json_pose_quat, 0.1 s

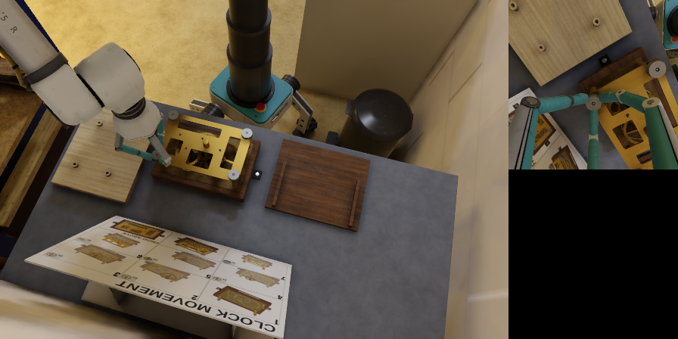R 184 -566 87, 0 0 -100, 62 79 0, 17, tips 0 -15 198, 14 8 199, -13 8 199. Base. Camera 573 -717 872, -23 30 -93, 79 61 0
{"arm": {"position": [0.184, -0.566, 0.087], "rotation": [0.001, 0.326, 0.946, 0.002], "gripper": 0.017, "thumb": [0.000, -0.015, 0.198], "index": [0.014, 0.008, 0.199], "middle": [-0.013, 0.008, 0.199]}, "base": [0.000, 0.000, 0.000]}

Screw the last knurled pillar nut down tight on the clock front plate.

{"arm": {"position": [0.184, -0.566, 0.089], "rotation": [0.002, 0.388, 0.922, 0.002], "gripper": 0.021, "thumb": [0.001, 0.006, 0.191], "index": [-0.023, 0.001, 0.184], "middle": [0.010, -0.018, 0.185]}, "base": [0.000, 0.000, -0.001]}
